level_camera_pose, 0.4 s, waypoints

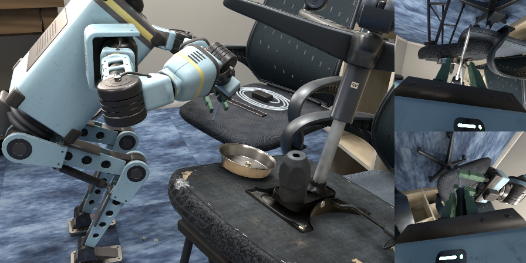R 80 493 1247, 8 73 67, -72 -42 55, 22. L 74 550 1286, 29 50 -82, 94 0 34, 40. Camera 1227, 1 44 90, 100 -1 0
R520623562508573567428458555022 L519638571529550418594500534040

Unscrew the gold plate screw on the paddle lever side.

R520623562508573567428458555000 L519638571530549419594500535000
